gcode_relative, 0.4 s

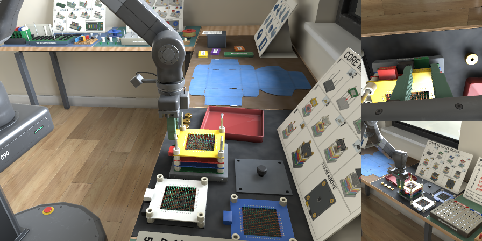R 572 109 823, 0 0 -100, -15 99 0, 27. Base. Camera 789 -516 1241, -26 83 -50, 96 27 -4

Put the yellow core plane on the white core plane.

G91 G1 X1.9 Y0.5 Z17.0 A0.0 B0.0 C0.0 S0.0
